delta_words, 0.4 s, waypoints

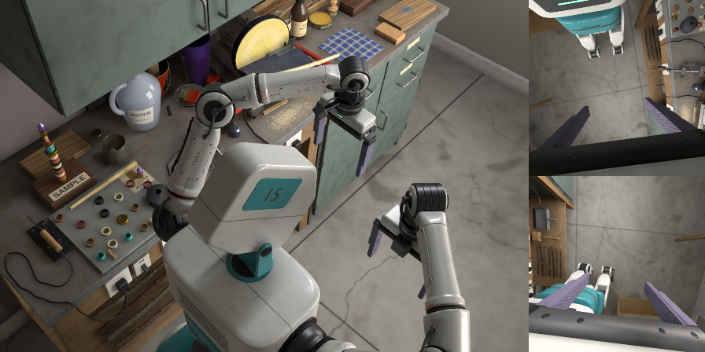R 312 1084 616, 0 100 0, 69 0 -73, 128. L 207 1057 924, 0 100 0, -69 0 72, 128. Base. Camera 1436, 2 78 63, 100 -2 0

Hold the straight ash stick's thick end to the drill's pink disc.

R right 1 tipaway 0 L right 1 tipaway 0 B613500503
